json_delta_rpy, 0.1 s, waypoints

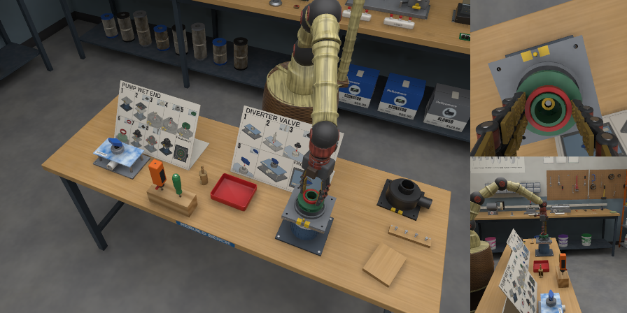R 704 -28 223, 0 0 -100, -60 -80 0, 56. Base. Camera 1516 -243 1259, -69 -4 -72, -4 100 -2

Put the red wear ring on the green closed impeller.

{"arm": {"position": {"x": 0.3, "y": 0.4, "z": -5.4}, "rotation": {"roll": 0.1, "pitch": 0.7, "yaw": 0.0}, "grip": 0.34}, "base": {"forward": 0.1, "left": 0.2, "turn_left": 0.0}}
